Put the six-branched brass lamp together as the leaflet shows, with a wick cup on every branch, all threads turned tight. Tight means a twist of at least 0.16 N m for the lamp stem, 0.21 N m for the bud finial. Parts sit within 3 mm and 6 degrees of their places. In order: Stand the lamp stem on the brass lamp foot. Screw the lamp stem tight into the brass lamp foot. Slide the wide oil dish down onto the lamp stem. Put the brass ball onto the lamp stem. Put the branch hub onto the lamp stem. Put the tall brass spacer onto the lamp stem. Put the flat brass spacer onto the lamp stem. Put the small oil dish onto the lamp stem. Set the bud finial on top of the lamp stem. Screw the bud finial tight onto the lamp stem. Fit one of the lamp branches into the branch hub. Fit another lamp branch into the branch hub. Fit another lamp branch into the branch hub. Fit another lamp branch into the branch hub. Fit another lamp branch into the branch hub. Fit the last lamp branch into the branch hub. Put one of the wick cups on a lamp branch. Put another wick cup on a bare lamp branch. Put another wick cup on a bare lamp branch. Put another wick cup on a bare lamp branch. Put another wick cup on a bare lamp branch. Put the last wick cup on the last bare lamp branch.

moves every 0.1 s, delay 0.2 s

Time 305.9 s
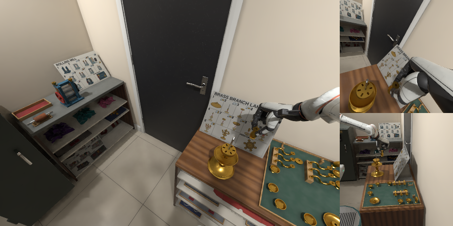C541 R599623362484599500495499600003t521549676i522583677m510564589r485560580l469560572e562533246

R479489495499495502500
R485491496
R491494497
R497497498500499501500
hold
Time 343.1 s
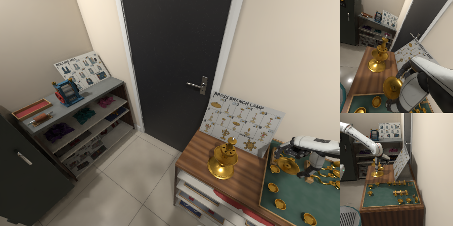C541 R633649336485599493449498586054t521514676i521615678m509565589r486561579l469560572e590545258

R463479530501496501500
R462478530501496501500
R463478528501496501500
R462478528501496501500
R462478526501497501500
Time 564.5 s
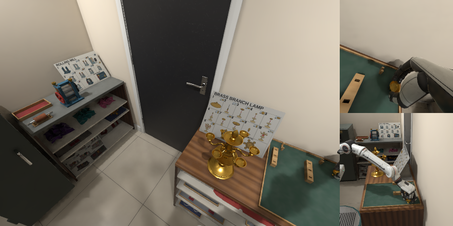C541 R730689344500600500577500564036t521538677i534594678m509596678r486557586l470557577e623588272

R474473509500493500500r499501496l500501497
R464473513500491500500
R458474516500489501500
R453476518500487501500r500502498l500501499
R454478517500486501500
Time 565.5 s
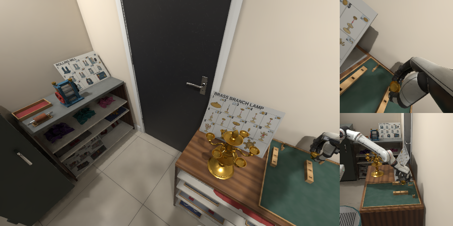C541 R692666359501600499546500589036t521537677i533594678m509596678r486560580l469560572e606562271

R453483517500481502500
R453483516499481502500
R454484516499481502500
R454484516500481502500
R453484516500481502500
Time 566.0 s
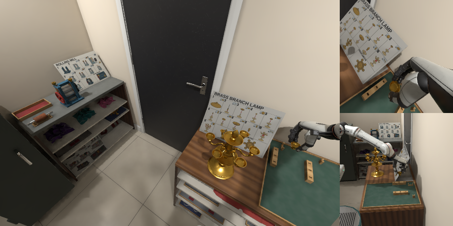C541 R667656368500600498513502599036t521537677i533594678m509596678r486560579l469560572e597555271

R454485516499481502500
R454485516499482502500
R453485516499482502500
R452486515499481502500
R451486515500481502500
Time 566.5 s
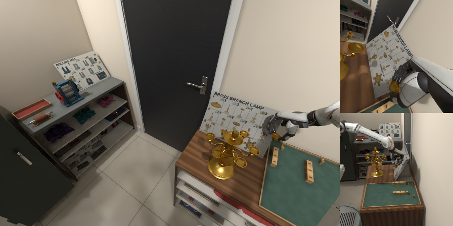C541 R641649377500600497478503597036t521537677i533594678m509596678r486560580l469560572e590552273

R450485515500482502500
R449485515499483502500
R448486515499483501500
R448487514499485501500
R451488512499487501500
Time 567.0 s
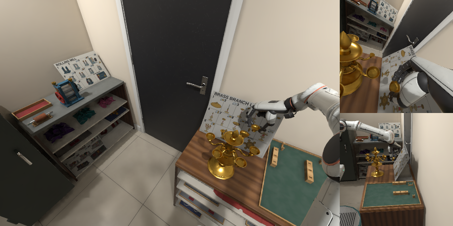C541 R614641385500600496446503584036t521537677i533594678m509596678r486560579l469560572e583551278

R454489510500488501500
R457492507500490501500
R465494503500492501500
R470495500500494502500
R478498497500496502500
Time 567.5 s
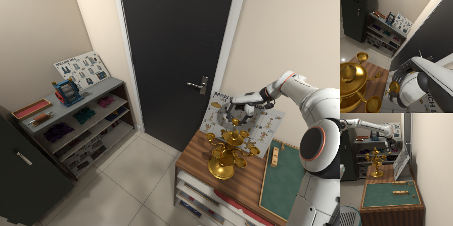C541 R589636391502600496428504569036t521537677i533594678m509596678r486560579l469560572e575551282

R485500495500498501500
R493500496500499500500
R497499498
R499499498500500501500
R500499498
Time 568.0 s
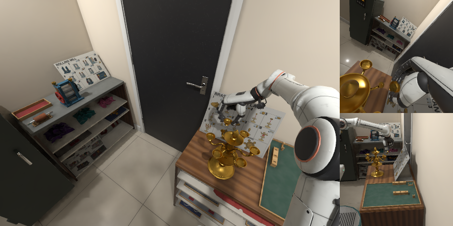C541 R580636390501600496424504565036t521537677i533594678m509596678r486560579l469560572e571549281

hold
hold
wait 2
R502499498
hold
hold
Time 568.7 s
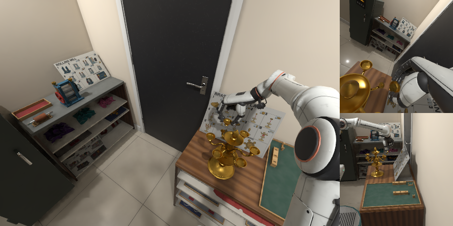C541 R580636390500600495424503565036t521537677i533594678m509596678r486560579l469560572e571549281

hold
R496498493
R492497488
R490497485
R490499485499500500500
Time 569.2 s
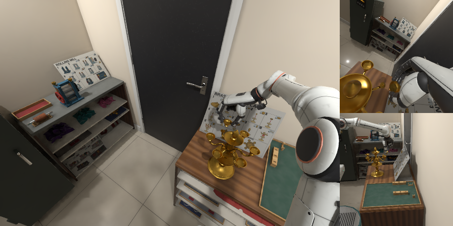C541 R579636388500600495424503565036t521537677i533594678m509596678r486560579l469560572e571548280

R491500487499499501500
R493499490
R497499494
R499500497
R500502498
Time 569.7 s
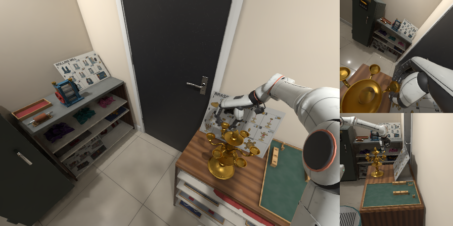C541 R574636382500600495424503565036t521537677i533594678m509596678r486560579l469560572e568544275

R500502498
R501502498
R501502498
R501503498t500510498i500496499m499495499r500502500
R500503499
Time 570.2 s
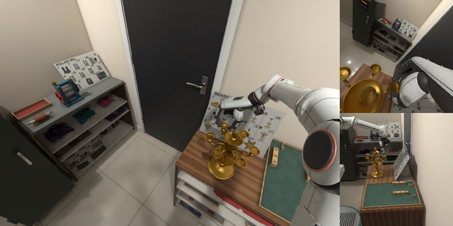C541 R574638382500600495424503565036t521538677i533593678m509596678r486560579l469560572e568544275

hold
hold
hold
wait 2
R500501498
R500503498t499507498i500497499m500496498
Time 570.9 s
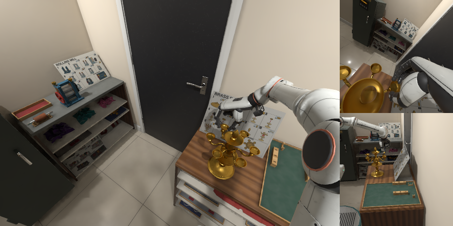C541 R574639382500600495424503565035t521538677i534593678m508596678r486562580l469560572e568544275

R500503499t500502500i500499500m500499500
Rt500499500i500501500m500501500
Rt500499500i500502500m500501500
Rt500498500i500502500m500502500
Rt500498500i500503500m500503500
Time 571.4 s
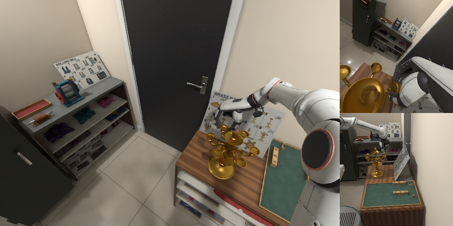C541 R574640382500600495424503565037t521537677i534594678m508597678r486562580l469560572e569545276

Rt500495500i500507500m500505500r500499502l500499502
Rr500500505l500500504
Rm501502500r500499506l500498505
R501497498i499502500r500495506l501497508
R501489498r500496506
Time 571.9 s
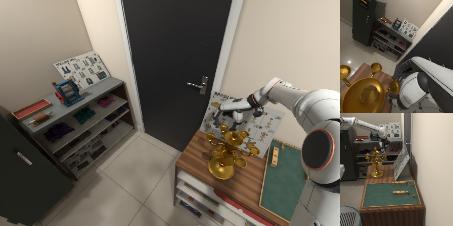C541 R574640382500600495424503565049t521532677i534601678m508603678r486561583l468559575e569545275

R501480500r500498506l501500502
R505471505r500501505l501500502
R510468510r500500503
R512469512r500500502
R510472510l500499502
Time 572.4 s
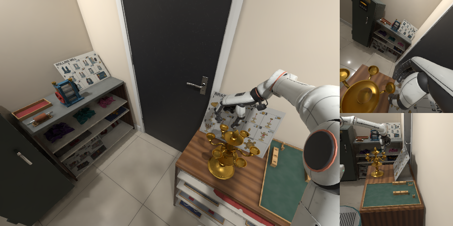C541 R576631384500600495424503565050t521531677i533602678m509603678r486557593l470557582e569544275

R508475508
R505480505
R503490501
R501497499
hold
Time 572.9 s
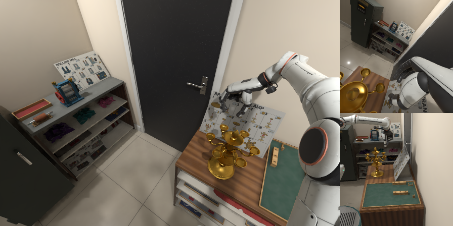C541 R580618389500600495424503565050t521531677i533602678m509603678r486557594l469555585e571547278

hold
hold
hold
hold
hold
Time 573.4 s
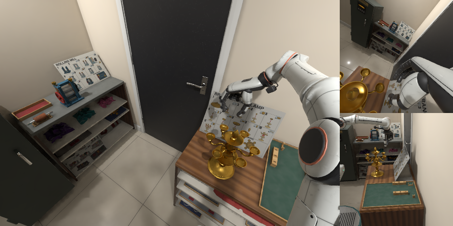C541 R580618389500600495424503565050t521531677i533602678m509603678r486557594l469555585e571547279

hold
hold
hold
hold
hold
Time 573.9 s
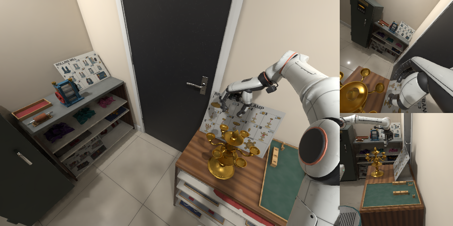C541 R580618389500600495424503565050t521531677i533602678m509603678r486557594l469555585e571547279

done
